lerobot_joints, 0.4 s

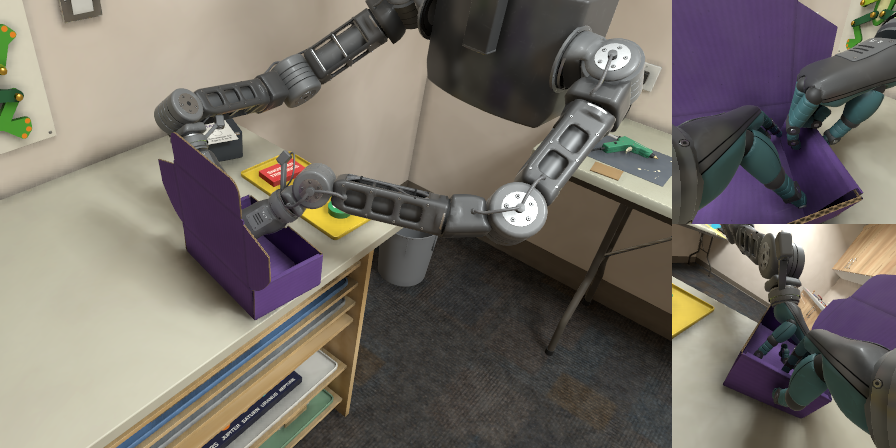R joints 46 25 -28 66 83 -81 -68, 627 -167 875, 4 21 -98, 13 97 21, 11, tips 15 28 123, 16 65 124, 6 43 71, -10 40 63. L joints 52 8 -65 73 30 -47 73, 631 -133 847, 1 -56 -83, -100 1 -1, 63, tips 15 7 125, 15 -100 125, 6 -44 75, -10 -41 66. Torso joints 316. Base. Camera 1106 613 1577, -57 -55 -61, -73 67 8
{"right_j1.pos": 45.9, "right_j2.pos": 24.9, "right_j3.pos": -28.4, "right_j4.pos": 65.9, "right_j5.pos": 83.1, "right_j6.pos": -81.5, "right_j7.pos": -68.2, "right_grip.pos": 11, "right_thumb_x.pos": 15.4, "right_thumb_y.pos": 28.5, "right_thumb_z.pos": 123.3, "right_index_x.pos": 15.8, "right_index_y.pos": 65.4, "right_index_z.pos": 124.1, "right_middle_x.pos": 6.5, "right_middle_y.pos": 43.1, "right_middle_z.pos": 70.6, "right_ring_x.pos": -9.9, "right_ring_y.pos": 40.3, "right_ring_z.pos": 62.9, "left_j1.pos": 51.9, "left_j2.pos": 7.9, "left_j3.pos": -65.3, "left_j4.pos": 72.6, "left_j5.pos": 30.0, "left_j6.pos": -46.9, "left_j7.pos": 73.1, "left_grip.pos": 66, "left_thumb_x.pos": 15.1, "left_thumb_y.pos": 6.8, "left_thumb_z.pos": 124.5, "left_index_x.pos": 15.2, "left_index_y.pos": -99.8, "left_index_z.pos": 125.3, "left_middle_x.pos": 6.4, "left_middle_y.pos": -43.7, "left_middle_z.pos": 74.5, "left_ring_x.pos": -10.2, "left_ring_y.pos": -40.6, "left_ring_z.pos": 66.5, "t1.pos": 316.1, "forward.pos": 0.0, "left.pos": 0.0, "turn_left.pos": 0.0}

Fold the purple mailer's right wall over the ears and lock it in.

{"right_j1.pos": 45.8, "right_j2.pos": 24.9, "right_j3.pos": -28.4, "right_j4.pos": 65.9, "right_j5.pos": 83.3, "right_j6.pos": -81.4, "right_j7.pos": -68.2, "right_grip.pos": 0, "right_thumb_x.pos": 15.8, "right_thumb_y.pos": 40.9, "right_thumb_z.pos": 121.2, "right_index_x.pos": 16.5, "right_index_y.pos": 55.9, "right_index_z.pos": 122.5, "right_middle_x.pos": 6.5, "right_middle_y.pos": 44.0, "right_middle_z.pos": 69.2, "right_ring_x.pos": -9.9, "right_ring_y.pos": 41.2, "right_ring_z.pos": 61.9, "left_j1.pos": 51.5, "left_j2.pos": 6.9, "left_j3.pos": -65.1, "left_j4.pos": 71.4, "left_j5.pos": 29.0, "left_j6.pos": -46.7, "left_j7.pos": 73.2, "left_grip.pos": 65, "left_thumb_x.pos": 15.2, "left_thumb_y.pos": 6.0, "left_thumb_z.pos": 124.1, "left_index_x.pos": 15.3, "left_index_y.pos": -99.7, "left_index_z.pos": 125.3, "left_middle_x.pos": 6.5, "left_middle_y.pos": -43.7, "left_middle_z.pos": 74.6, "left_ring_x.pos": -10.2, "left_ring_y.pos": -40.6, "left_ring_z.pos": 66.6, "t1.pos": 315.9, "forward.pos": 0.0, "left.pos": 0.0, "turn_left.pos": 0.0}
